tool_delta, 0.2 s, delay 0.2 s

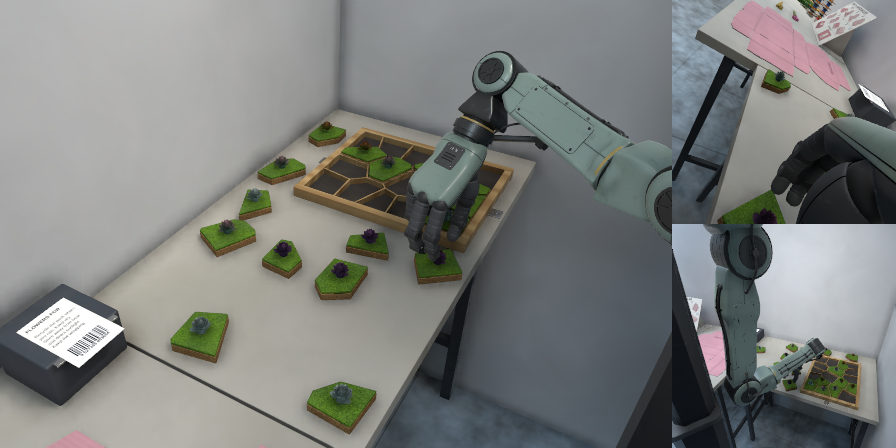R 179 606 784, 0 100 0, -74 0 -67, 40, tips 20 27 149, 31 86 150, 8 85 150, -13 49 79. Base. Camera 671, 1 59 80, 100 -2 0

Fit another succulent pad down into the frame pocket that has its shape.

R501501526500500500500t500500500m500500500r500500500
